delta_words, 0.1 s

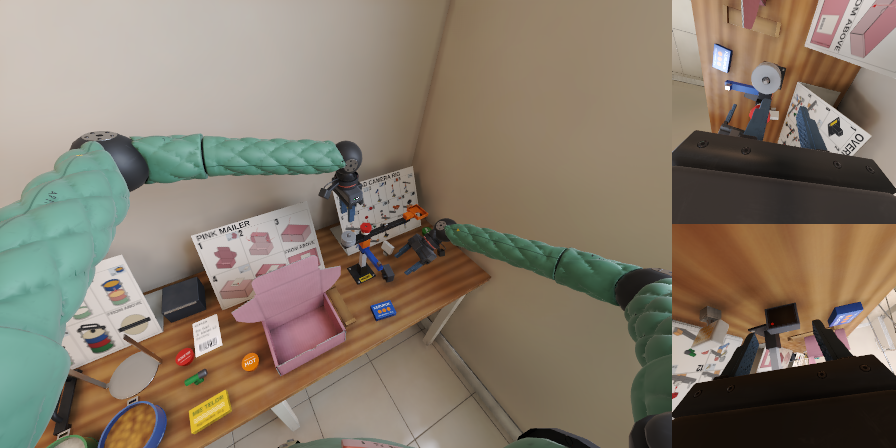R 266 795 598, -68 71 -20, 28 0 -96, 76. L 36 536 605, 5 100 3, -47 -1 88, 37. Base. Camera 865, 0 69 72, 100 0 0

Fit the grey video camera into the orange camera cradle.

R left 3 down 4 away 1 cw 1 L left 51 down 33 near 19 tipnear 1 tipleft 2 B500500500
